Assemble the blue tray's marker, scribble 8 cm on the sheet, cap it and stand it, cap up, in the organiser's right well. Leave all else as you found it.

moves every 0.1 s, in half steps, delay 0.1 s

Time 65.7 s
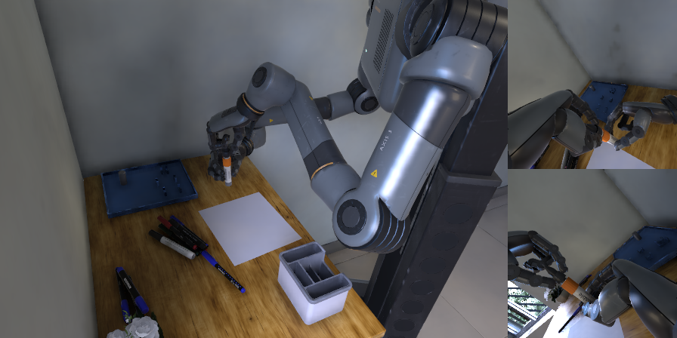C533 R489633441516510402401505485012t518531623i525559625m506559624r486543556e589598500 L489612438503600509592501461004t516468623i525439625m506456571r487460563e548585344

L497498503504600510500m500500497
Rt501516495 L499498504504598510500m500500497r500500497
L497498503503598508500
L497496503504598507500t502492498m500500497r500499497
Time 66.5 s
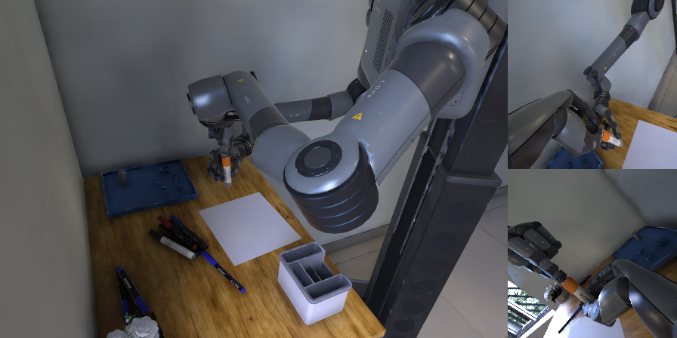C533 R489633441516509402401505485012t517531623i525559625m506559624r486543556e589598500 L489612439503600509477509403004t516468623i525439625m506456566r487459558e521557336

L503496506503600508500
L504496504503600508500
L504498504503600508500
L504498504502600510500
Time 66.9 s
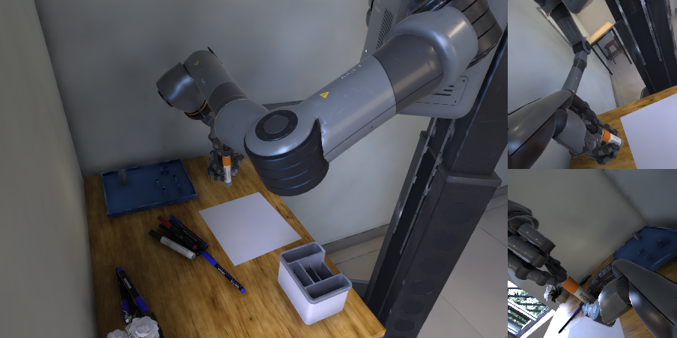C533 R489633441516509402401505485012t517531623i525559625m506560624r486543556e589598500 L489612440503599510417508445004t516468623i525439625m506455564r487458556e510556352

L504498504500596508500t501493498i499507498m500500499r500499500
L503496503502580507500t501498500i500502500m500500499r500499500
L504496501500560506500t500501500i500499500m500500501r500501500
L503498500499534504500t500501500i500499500m500500501r500501500
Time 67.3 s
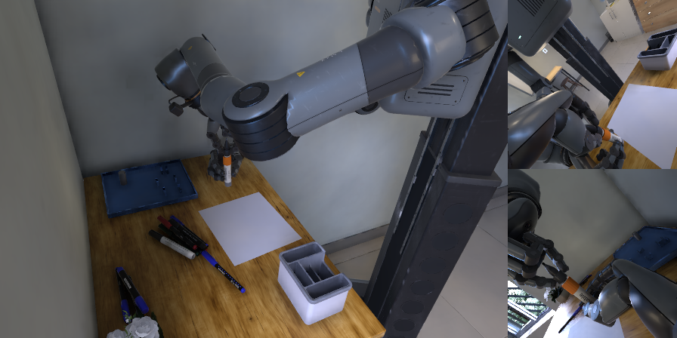C533 R489633441516509402401505485012t517531623i525559625m506560624r486543556e589598500 L490612440503599510400503506006t517469624i525439625m506455563r486457556e505553365

Lt499501500i500498500
Lt499502500i500498500
Lt500504500i501496500
hold
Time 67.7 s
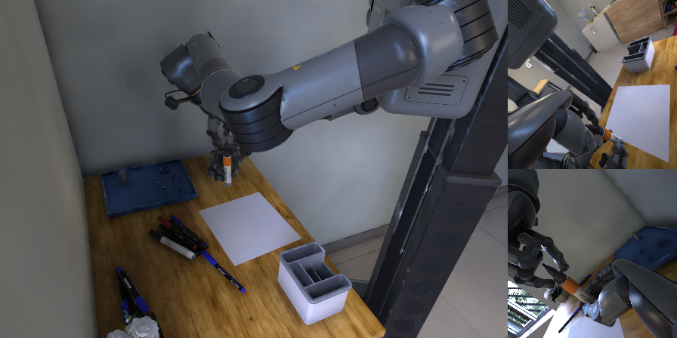C533 R489633441516510402401505485012t516531623i525559625m506560624r486543556e589598500 L490612440503600509401501515009t516471624i525436625m506455564r487458556e504553366

Lr500500501
Lm500501505r500501505
Li500499500m500501507r500501507
L500500500500496500500m500501507r500502506
